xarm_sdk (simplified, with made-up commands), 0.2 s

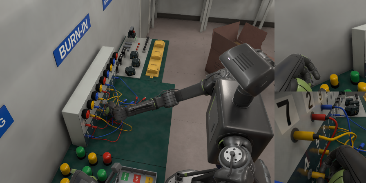R 680 -201 37, 69 -1 -72, 0 -100 1, 0, tips 16 36 106, 18 57 108, 7 45 62, -10 43 56, -22 41 51. L 563 303 238, 23 -51 -83, -95 8 -31, 10, tips 18 -30 106, 18 -65 108, 6 -44 74, -10 -40 67, -21 -39 59. Base. Camera 294 647 1030, 15 -73 -67, -98 -20 1
right.set_servo_cartesian([680.4, -200.9, 37.0, 179.4, -43.7, 0.4])
right.set_gripper_position(1)
right.move_thumb(15.9, 36.0, 105.9)
right.move_index(18.4, 56.9, 108.3)
right.move_middle(6.5, 45.3, 62.4)
right.move_ring(-9.9, 42.8, 56.1)
right.move_little(-21.7, 41.5, 51.3)
left.set_servo_cartesian([563.4, 303.1, 238.3, -159.6, -27.5, -104.8])
left.set_gripper_position(86)
left.move_thumb(17.8, -29.6, 106.3)
left.move_index(17.6, -64.9, 107.6)
left.move_middle(6.3, -43.6, 74.2)
left.move_ring(-9.9, -39.8, 66.5)
left.move_little(-21.3, -38.9, 59.4)
base.move(0.0, 0.0, 0.0)

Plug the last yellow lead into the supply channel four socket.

right.set_servo_cartesian([687.6, -194.8, 45.4, 179.4, -44.2, 0.8])
right.set_gripper_position(0)
right.move_thumb(21.1, 60.8, 88.3)
right.move_index(24.5, 33.2, 89.5)
right.move_middle(6.6, 45.3, 62.3)
right.move_ring(-10.1, 42.6, 55.7)
right.move_little(-21.0, 40.7, 51.6)
left.set_servo_cartesian([563.5, 303.1, 238.0, -159.6, -27.4, -104.8])
left.set_gripper_position(87)
left.move_thumb(17.7, -29.8, 106.3)
left.move_index(17.7, -65.2, 107.6)
left.move_middle(6.0, -43.9, 73.9)
left.move_ring(-10.0, -40.1, 66.1)
left.move_little(-21.6, -39.5, 59.4)
base.move(0.1, -0.1, 0.0)
